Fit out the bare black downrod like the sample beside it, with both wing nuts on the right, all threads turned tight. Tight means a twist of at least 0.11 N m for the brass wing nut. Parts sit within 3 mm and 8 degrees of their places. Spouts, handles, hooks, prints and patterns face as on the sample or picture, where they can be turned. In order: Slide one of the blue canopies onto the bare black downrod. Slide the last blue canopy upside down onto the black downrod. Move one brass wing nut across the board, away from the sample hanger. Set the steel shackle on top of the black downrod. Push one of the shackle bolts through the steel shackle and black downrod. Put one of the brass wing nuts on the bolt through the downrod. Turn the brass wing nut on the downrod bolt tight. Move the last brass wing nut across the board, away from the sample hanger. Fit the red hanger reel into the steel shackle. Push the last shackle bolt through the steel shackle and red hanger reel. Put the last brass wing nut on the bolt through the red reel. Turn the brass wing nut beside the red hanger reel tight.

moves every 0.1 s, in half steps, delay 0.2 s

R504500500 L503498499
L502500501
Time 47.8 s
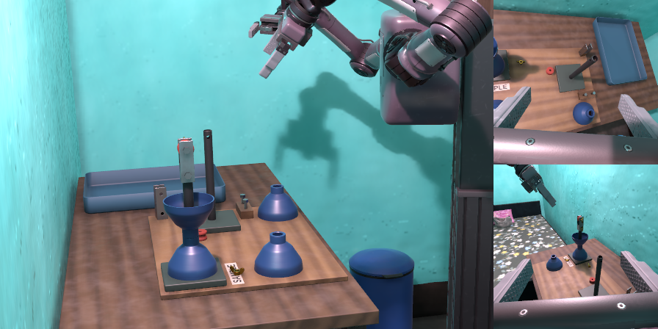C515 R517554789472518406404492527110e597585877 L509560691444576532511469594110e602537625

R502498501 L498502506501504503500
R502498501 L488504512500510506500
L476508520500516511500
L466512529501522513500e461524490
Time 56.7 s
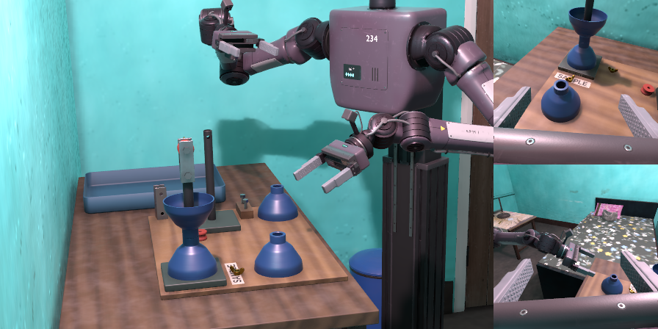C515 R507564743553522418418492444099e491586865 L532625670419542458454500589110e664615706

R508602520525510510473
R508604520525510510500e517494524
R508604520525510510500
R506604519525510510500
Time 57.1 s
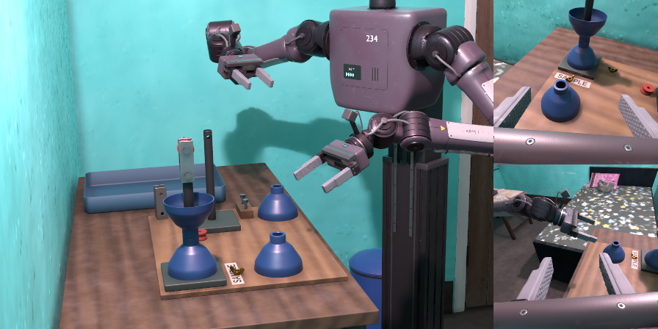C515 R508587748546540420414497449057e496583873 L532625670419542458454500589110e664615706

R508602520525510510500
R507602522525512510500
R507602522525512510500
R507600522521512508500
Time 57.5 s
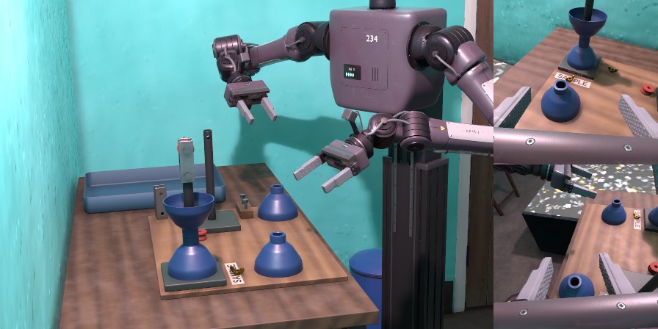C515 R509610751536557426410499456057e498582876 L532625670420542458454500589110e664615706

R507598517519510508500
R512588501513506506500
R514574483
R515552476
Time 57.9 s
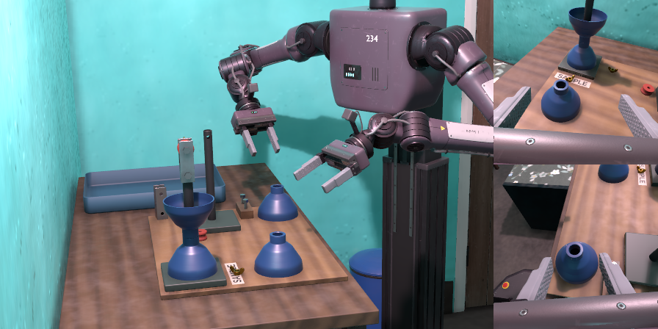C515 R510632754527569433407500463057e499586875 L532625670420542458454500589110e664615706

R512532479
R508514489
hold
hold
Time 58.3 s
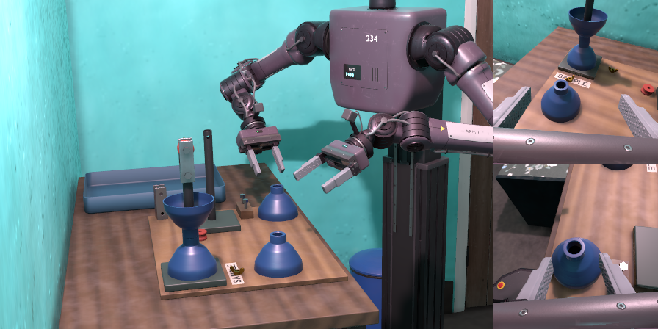C515 R513641749527569433407500463057e501595870 L532625670420542458454500589110e664615706

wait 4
R503496502
hold
hold
hold
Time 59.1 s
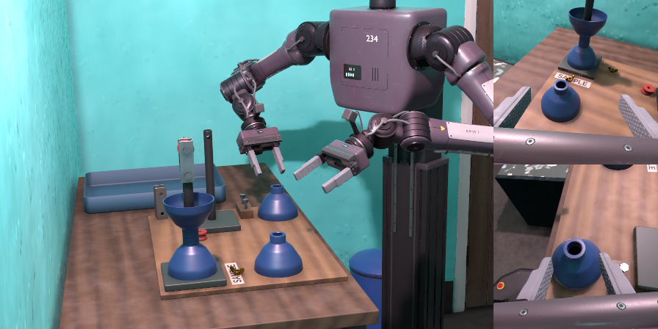C515 R513640749527569433407500463057e500595870 L532625670419542458454500589110e664615706

R505514486500502500500
R509526470
R512530462
R514530466
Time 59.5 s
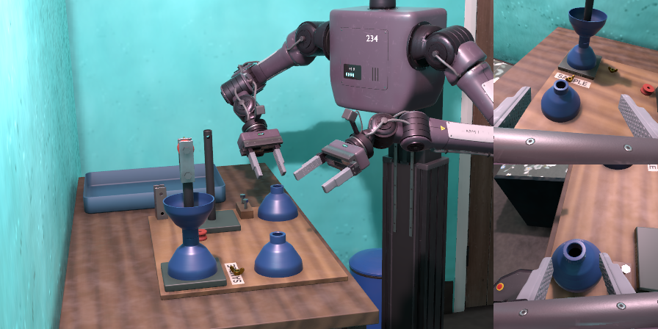C515 R514643746526569433407500463057e501600867 L532625670420542458454500589110e664615706

R512524476
R508516486
R505506493
hold
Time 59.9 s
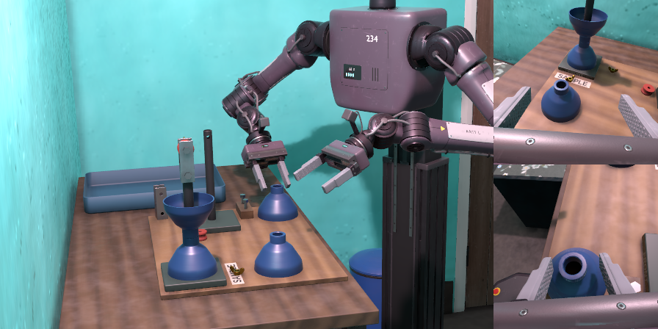C515 R516649740526569433407500463057e502606861 L532625670419542458454500589110e664615706

hold
R500500503500500500465 L502498501500500500460
L502498501500500500460
R502498501 L502498501500500500460
R502498501
hold
L502500501500500500463
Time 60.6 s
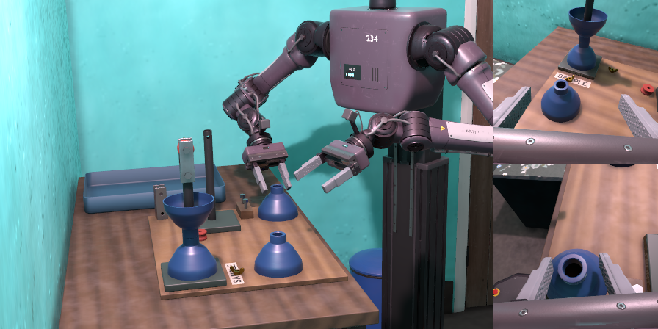C515 R516649740526569433407500463056e502607861 L532625670420542459454500589102e664615706

hold
hold
R502494501 L502500501499500502500
R502476501e497502493 L498516499495498507500
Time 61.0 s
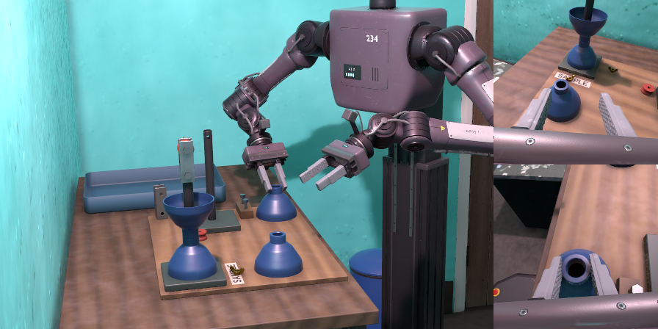C515 R516649740526569433407500463033e502607861 L532625670420543459454500589058e664615706

R502452501 L495536494494496513500
R502430501 L492554487487490522500
R500414500500502500500 L491564481478486534500
R499402502500504500500 L492572477475482539500
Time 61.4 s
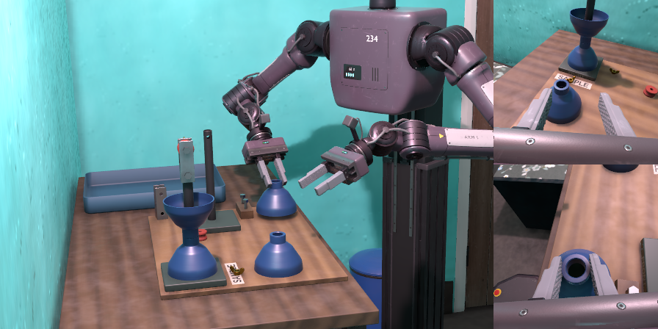C515 R516642740526569433407500464033e500605860 L530630669418535455452500588058e664618712

R497398500500506500500 L489570475475482539500
R486400495500508500500e454454468 L475554473482488529500
R475400490500508500500e446430472 L463538469490494515500
R463406486500508500500e453422474 L464518472497498505500
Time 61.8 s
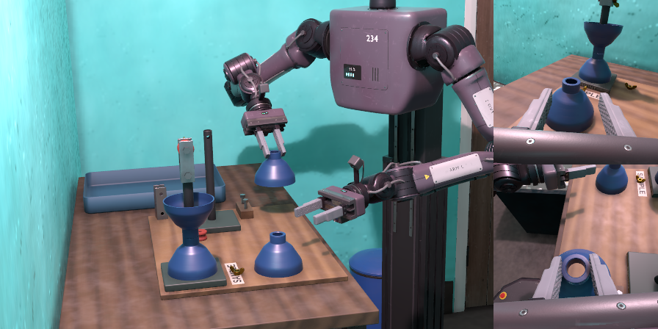C515 R515620740523569432406500467033e491597854 L527646663419503442442500581058e653628723

R453410484500508500500e461424479 L473504479
R445414481500508500500e467424481 L488498489
R439418479500508500500e473432479
R433422477497508500500e480438476
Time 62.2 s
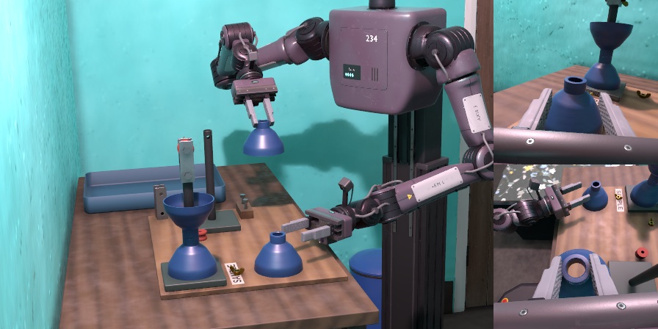C515 R505600736519570431404500473033e482580850 L520650657420498440440500580058e645631722

R430428475499508502500e483438476
R424438473499510502500e486436478 L502500501
R418448471499510502500e489446475
R424476473e491468474
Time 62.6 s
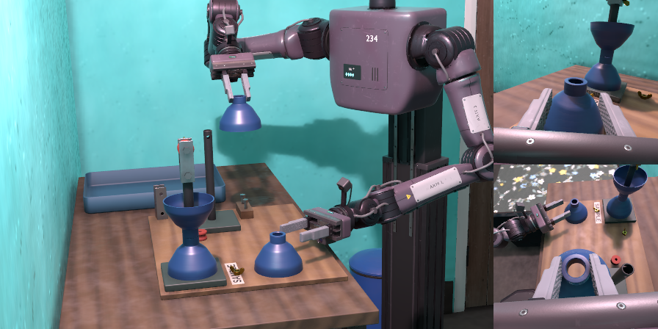C515 R490584731515570430402500480033e478566845 L520650657420498440440500580058e646631722

R435504478500502500500
R458524487
R486530495499502502500
R500518500
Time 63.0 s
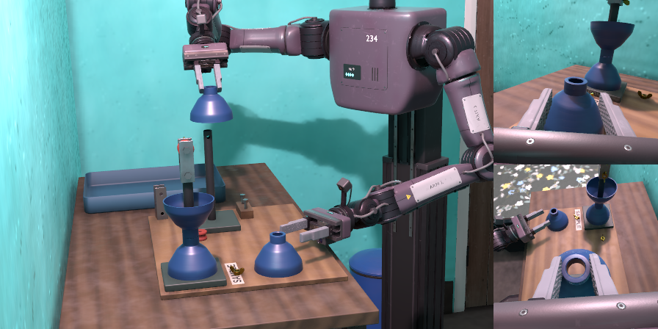C515 R473581725513570429401501483033e477562841 L520650657420499440440500580058e646631722

R503504502
hold
hold
hold
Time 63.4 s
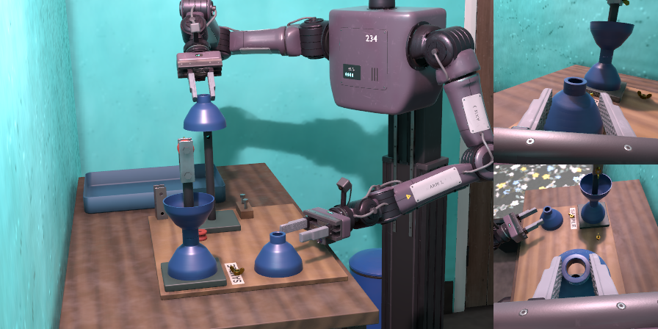C515 R472584725511569429401500484033e477563842 L520650658420498440440500580058e646631722

hold
R504498501
R507498500
hold
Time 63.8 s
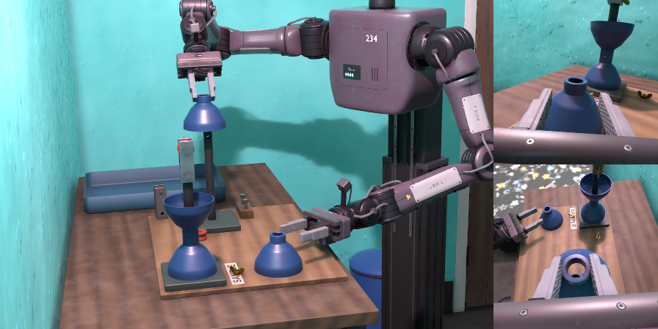C515 R472585725511569429401500484033e477564842 L520650657420498440440500580058e646631722

hold
hold
R504522501 L486498488
R506546502 L470496476
R504558501498500499500 L464496475
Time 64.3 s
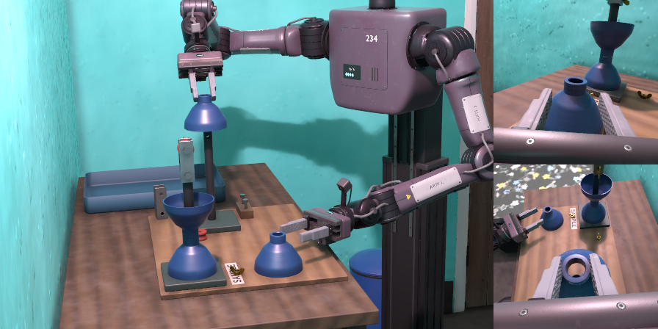C515 R473585724511569429401500484033e478564842 L520650657420499440440500580058e644631721

R504558501 L467496477
R506548502 L475496480
R506534502500498500500 L485498487
R504524501 L495498494
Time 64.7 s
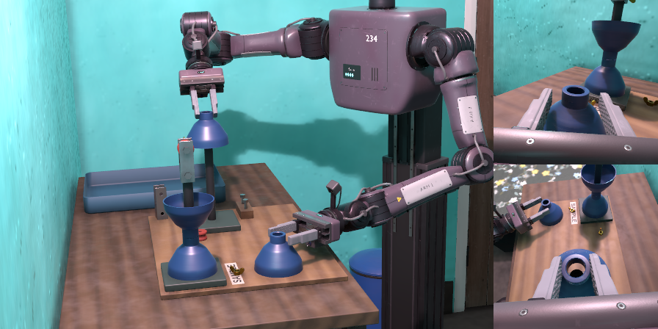C515 R473598724512569429401500484033e479569845 L512649651420498440440500580058e636631718

R504518501 L501498498
R503522502
R503534502
R503548500
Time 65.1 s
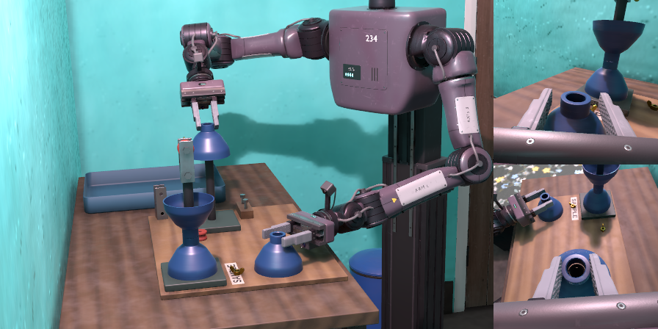C515 R474604724513569429401500483033e479571846 L510649650420498440440500580058e635631717

R503562500
R502568501
R503568502
R504568501
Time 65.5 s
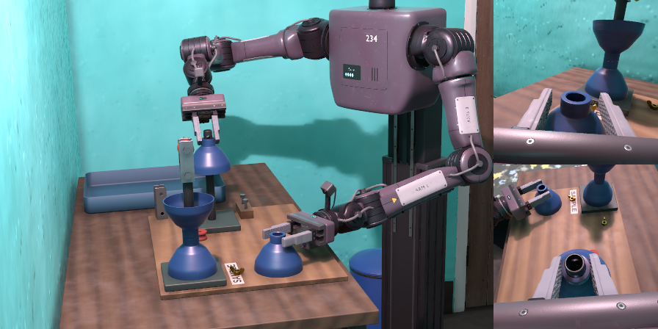C515 R474616724513569429401501483033e480575847 L510649650420498440440500580058e635631717

R503568500
R504568501
R504566501
R504554501
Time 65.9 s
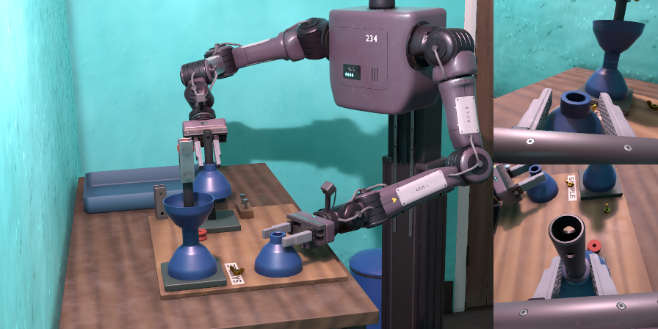C515 R474632724513569429401500483033e481580847 L510649650420498440440500580058e635631717

R504538501
R504528501
R504522501
hold
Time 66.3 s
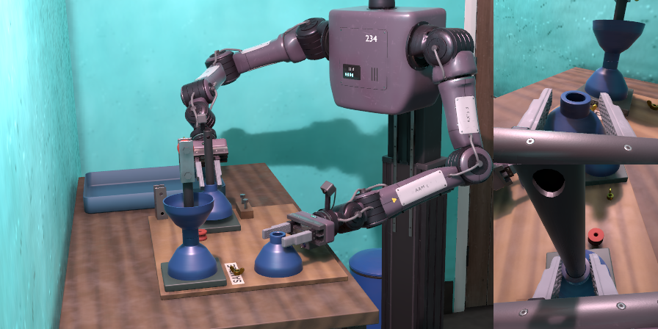C515 R474643724512569429401500483033e482583847 L510649650420499440440500580058e635631717

R504502501
hold
hold
hold
R504500501500500500515 L502498501500500500465
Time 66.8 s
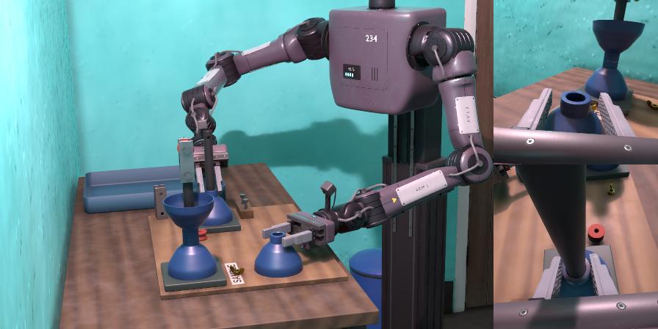C515 R474645724512569428401500483033e482584846 L510649650420499440440500580058e635631717

hold
hold
hold
hold
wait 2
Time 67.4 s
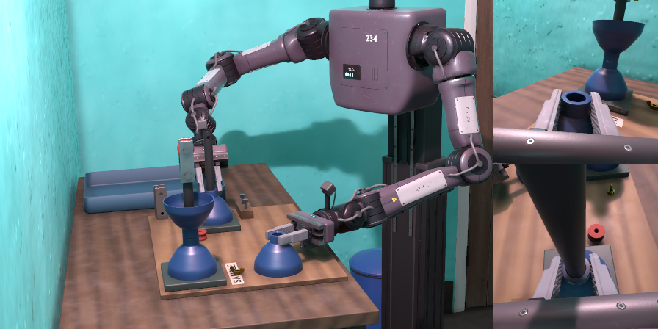C515 R474645724512569428401500483033e482584846 L510649650420499440440500580033e635631717

hold
hold
hold
R499494504 L503494500
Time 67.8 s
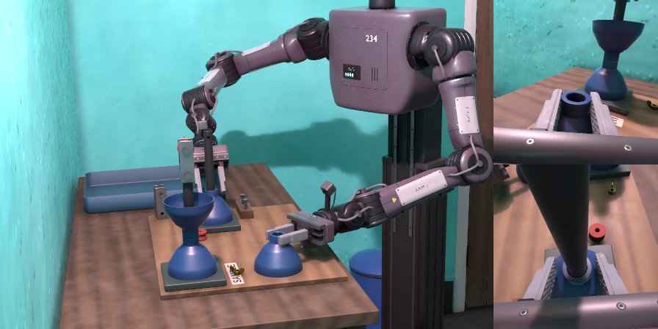C515 R474646724512569429401500483048e482584846 L510649650420499440440500580033e635631717

R496480519 L502476501e500502503
R495468538 L500452507502500501500
R486470564 L491434526510504507500
R474480585498498499500 L482428543518506516500
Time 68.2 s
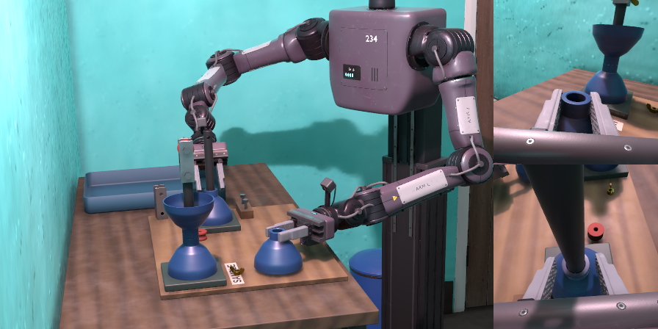C515 R473642728512569429401500483048e483582851 L510644650420499440440500580033e636631718

R463492594497494498500 L474438550534510524500
R454500592494492498500 L474450550547514531500
R438506576494492498500 L476458544551516531500
R422506558493492500500 L478460541554516531500e484508526
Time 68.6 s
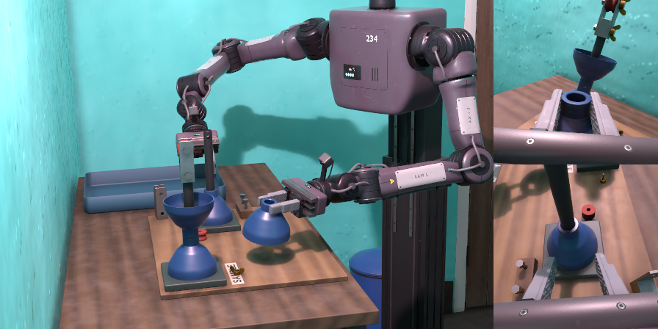C515 R465640748515567427402501480048e488574865 L504631661416499446449470581033e636632721

R410504534493492500500 L482462539555514529500
R406506514494492498500 L481464541555514529500
R423516492 L481464541556516528500
R445524473498498499500 L481462540557516526500
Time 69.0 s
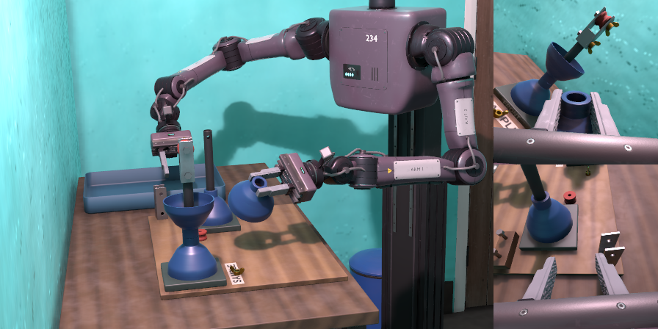C515 R445641757521562425404500474048e485576860 L499622670410499456470429563033e633634727

R477526467 L484462540557514523500
R499524470 L484462543558514522500e466506530
R506514485 L483464544559516520500e464504531
L479468547560516518500
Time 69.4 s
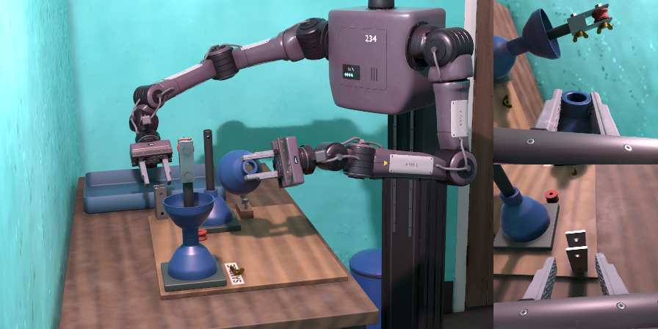C515 R437647751522562424404501472048e481580848 L494614679406500466491404527033e628635733

L479468547559514517500
L480470545560514516500
L480474545562514512500
L479476547562514512500
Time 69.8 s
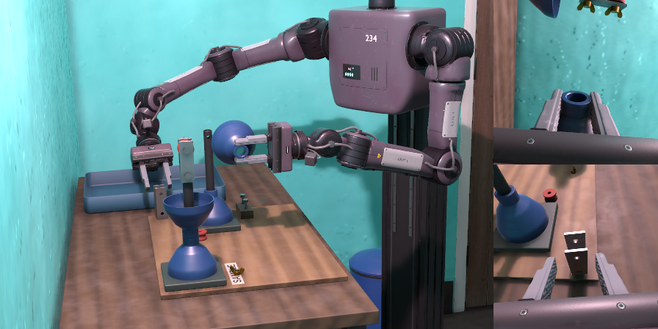C515 R437648750522562424404501473048e481580848 L489608690403500478504402481033e620636739

L478476548562514510500
L479478551561516507500e466496510
L479480551561516507500e477496491
L478482548563514505500e481496489
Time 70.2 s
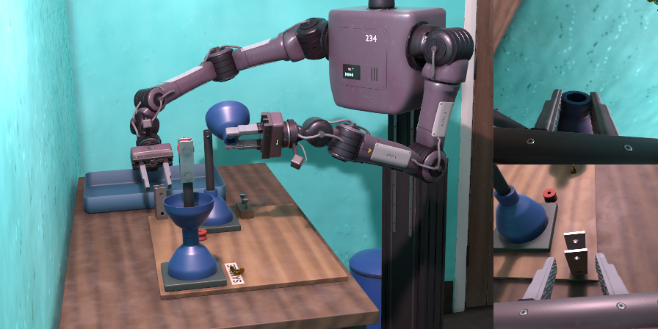C515 R437648750522562425404501473048e481580848 L484603701401501489506423437033e612635745

L479484551564514504500e479496488
Re496494495 L477484553563514501500e480496486
L476484554563514498500e481494479
L475482559560514498500e482494473
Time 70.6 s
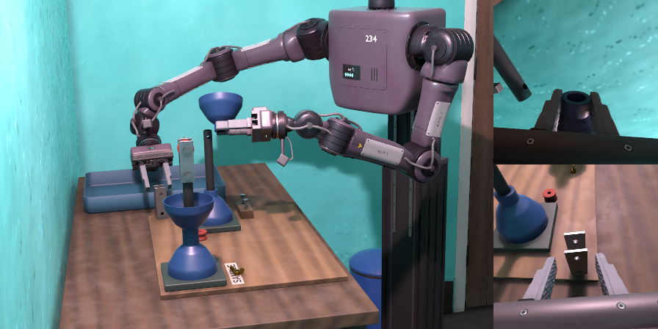C515 R438648750522562425404501473048e481579848 L478599712400501500499461408033e609634743

L473490562548510498500e483494483
L474496560534508497500e483494493
L484512540517504500500e496498488
L496526517e505502489
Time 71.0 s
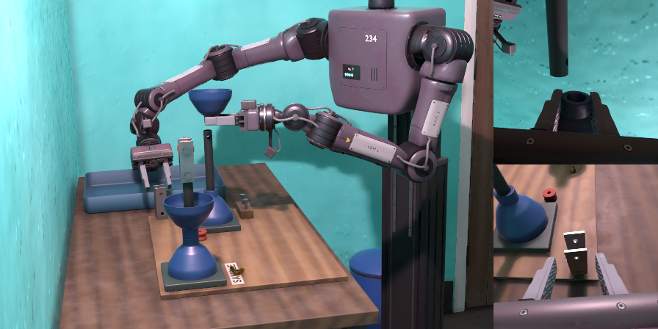C515 R437648750522562425404501473048e481579848 L471597725400502509491498400033e605633739

L502520504500500500500e503502495
hold
L504498498
hold
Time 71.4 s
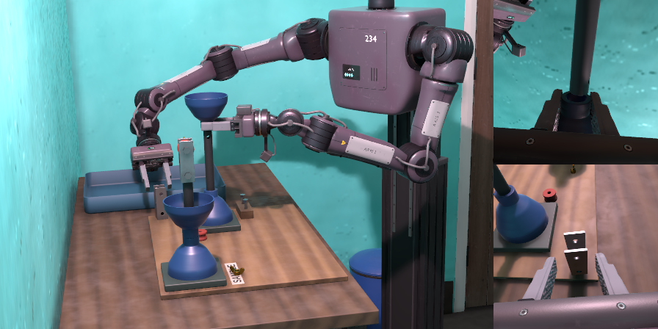C515 R438648750522562425404501473048e481579848 L470601728400501510490500400033e607633738

L503498500
hold
L503500500
L504506498
L504512498
L503514500
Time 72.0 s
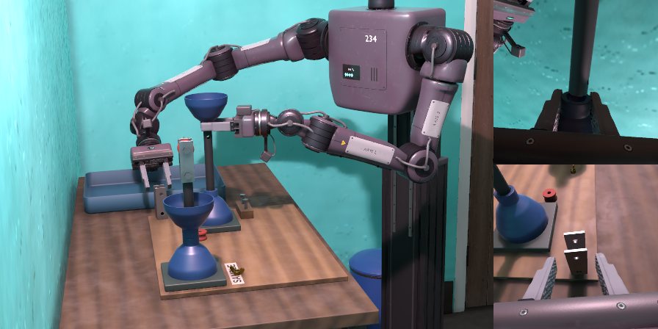C515 R437648750522562425404501473048e481579848 L470602727400502510490500400033e607633738

L503520500
L503532500
L503548500
L504562501
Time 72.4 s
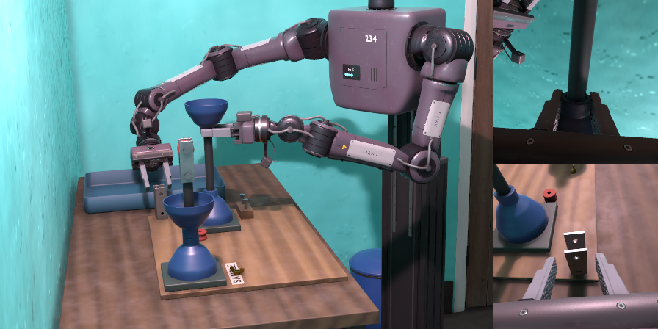C515 R437648750522562425404501473048e481579848 L470607727400501510490500400033e609634738

L504570501
L503572500
L503572500
L504570501501498498500
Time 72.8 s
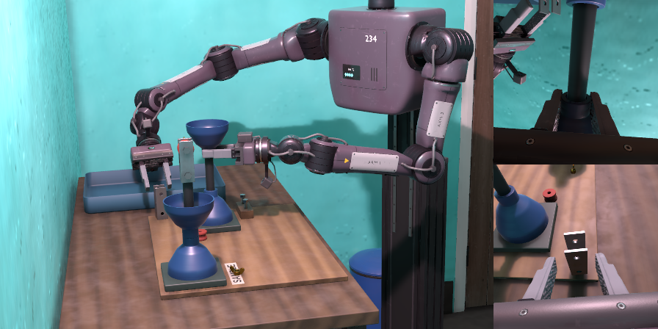C515 R438648750522562425404501473048e481579848 L470623727400501510490500400033e612635739

L504562501
L502546501
L503534500
L503526500
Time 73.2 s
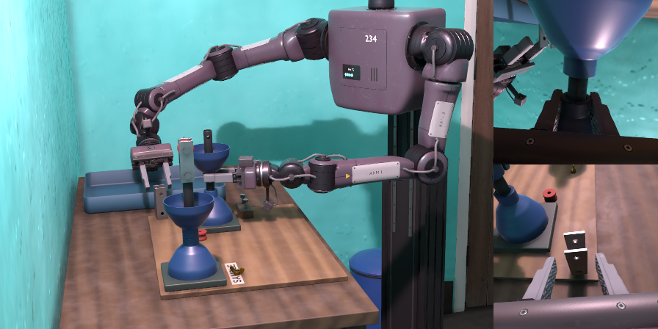C515 R437648750522562425404501473048e481579848 L470637727400502509491500400033e613635740

L504516501
hold
L503500500
hold
